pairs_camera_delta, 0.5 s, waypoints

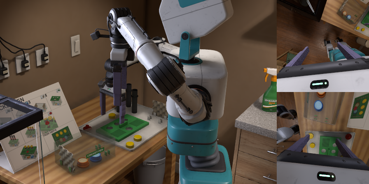R -125 119 2003, -3 92 39, -74 -29 61, 117. L -60 5 1399, -2 92 40, 9 -40 91, 128. Base. Camera 1063, 2 -92 -40

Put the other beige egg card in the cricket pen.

R: position x=+126 y=-53 z=+136 rotation rx=+0.7 ry=-3.2 rz=-2.2 grip=+11 | L: position x=+0 y=+0 z=+0 rotation rx=-0.1 ry=+0.0 rz=+0.1
